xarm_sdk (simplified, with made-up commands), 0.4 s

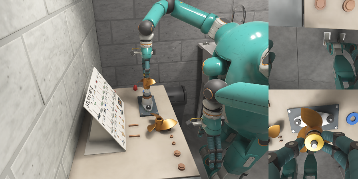R 442 -153 1008, 1 0 -100, -3 -100 0, 26, tips 0 -22 146, 12 21 147, -12 20 147. L 276 307 907, 0 0 -100, 0 -100 0, 126, tips 0 75 145, 12 -74 147, -12 -74 147. Base. Camera 535 842 1453, -2 -88 -47, -100 5 -5
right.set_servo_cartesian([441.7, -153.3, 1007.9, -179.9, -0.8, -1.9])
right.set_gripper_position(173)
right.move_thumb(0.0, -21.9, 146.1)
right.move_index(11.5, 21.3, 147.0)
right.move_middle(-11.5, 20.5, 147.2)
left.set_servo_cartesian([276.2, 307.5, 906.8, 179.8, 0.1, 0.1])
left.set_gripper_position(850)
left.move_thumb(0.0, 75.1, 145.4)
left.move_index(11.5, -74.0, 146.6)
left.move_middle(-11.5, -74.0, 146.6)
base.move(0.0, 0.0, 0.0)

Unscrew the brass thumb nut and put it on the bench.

right.set_servo_cartesian([439.9, -153.8, 1008.1, -180.5, -0.6, 42.3])
right.set_gripper_position(52)
right.move_thumb(0.0, 0.2, 136.0)
right.move_index(11.5, 4.1, 140.0)
right.move_middle(-11.5, 3.2, 140.2)
left.set_servo_cartesian([276.2, 307.4, 906.7, 179.8, 0.1, 0.1])
base.move(-0.1, 0.2, 0.0)
